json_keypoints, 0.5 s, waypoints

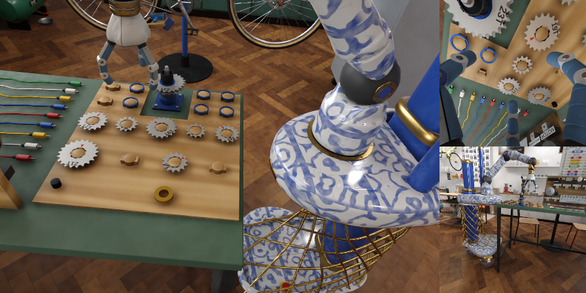R 551 -157 1001, 0 0 -100, 24 97 0, 105, tips 0 -63 146, 51 30 147, -51 30 147. Base. Camera 460 484 1401, -15 -69 -71, -99 13 8
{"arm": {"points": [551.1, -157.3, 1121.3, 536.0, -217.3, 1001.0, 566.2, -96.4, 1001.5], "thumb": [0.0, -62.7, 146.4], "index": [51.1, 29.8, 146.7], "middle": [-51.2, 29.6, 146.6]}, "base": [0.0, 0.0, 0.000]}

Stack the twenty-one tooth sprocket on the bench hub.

{"arm": {"points": [636.2, -72.0, 1103.4, 620.7, -118.1, 983.0, 652.2, -23.8, 983.9], "thumb": [0.0, -49.8, 146.3], "index": [41.4, 23.7, 146.7], "middle": [-41.1, 24.0, 146.6]}, "base": [0.3, 0.3, 0.000]}
